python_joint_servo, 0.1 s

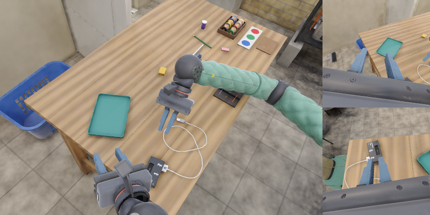R joints 61 35 -49 110 -76 84 -39, 687 -10 952, -21 68 -70, 95 30 1, 13. L joints 74 63 -58 139 41 -69 -136, 689 206 1080, 88 -27 -38, -38 -89 -26, 42. Torso joints 524. Camera 473 314 1614, 34 -47 -82, -73 -68 8
right.servo_j([1.070, 0.609, -0.856, 1.919, -1.328, 1.459, -0.686])
right.gripper.move(0.013)
left.servo_j([1.283, 1.103, -1.012, 2.427, 0.711, -1.205, -2.372])
left.gripper.move(0.042)
torso.move(0.524)

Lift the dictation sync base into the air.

right.servo_j([1.078, 0.555, -0.916, 1.887, -1.382, 1.476, -0.709])
left.servo_j([1.291, 1.067, -1.022, 2.417, 0.737, -1.242, -2.362])
